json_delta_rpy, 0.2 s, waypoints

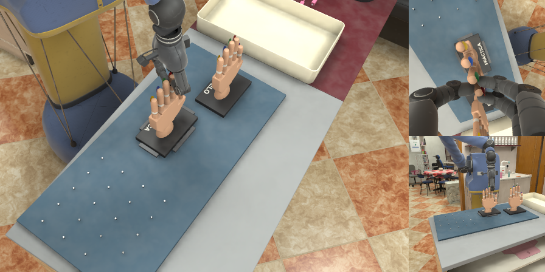R 661 -4 219, -3 6 -100, -99 15 4, 3, tips 0 -15 158, 15 10 158, -15 12 159. Camera 1225 -415 1101, -37 36 -85, 63 78 6

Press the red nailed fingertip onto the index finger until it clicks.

{"arm": {"position": {"x": -0.5, "y": 0.0, "z": -7.4}, "rotation": {"roll": 0.0, "pitch": 0.0, "yaw": 0.4}, "grip": 0.00, "thumb": {"thumb_x": 0.0, "thumb_y": 7.2, "thumb_z": -3.7}, "index": {"index_x": 0.0, "index_y": -4.3, "index_z": -1.2}, "middle": {"middle_x": 0.0, "middle_y": -7.4, "middle_z": -3.7}}}
